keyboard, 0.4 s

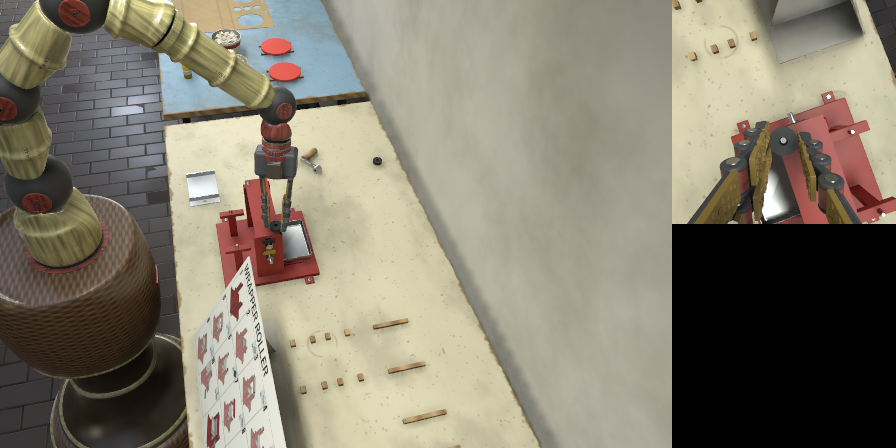R -103 970 887, -2 95 -30, -100 -1 4, 27. Base. Camera 1176, 3 74 67, 100 -4 0

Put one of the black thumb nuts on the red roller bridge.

> d1 r3 e9 x9
